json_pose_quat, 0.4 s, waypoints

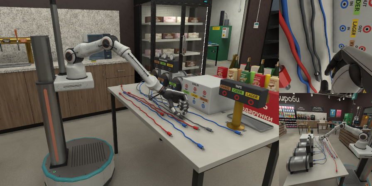R 711 -599 832, 12 -77 -63, 97 23 -9, 6, tips 24 47 155, 25 87 157, 9 62 105, -14 57 94, -30 56 85. Base. Camera 120 -1594 1362, 27 91 -32, 96 -29 -1
{"arm": {"position": [0.711, -0.599, 0.832], "rotation": [0.312, 0.544, 0.719, -0.300], "gripper": 0.006, "thumb": [0.024, 0.047, 0.155], "index": [0.025, 0.087, 0.157], "middle": [0.009, 0.062, 0.105], "ring": [-0.014, 0.057, 0.094], "little": [-0.030, 0.056, 0.085]}, "base": [0.000, 0.000, 0.000]}

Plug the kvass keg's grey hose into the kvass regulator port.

{"arm": {"position": [0.725, -0.597, 0.814], "rotation": [0.307, 0.539, 0.721, -0.308], "gripper": 0.001, "thumb": [0.024, 0.050, 0.154], "index": [0.026, 0.082, 0.156], "middle": [0.009, 0.062, 0.106], "little": [-0.030, 0.056, 0.084]}}
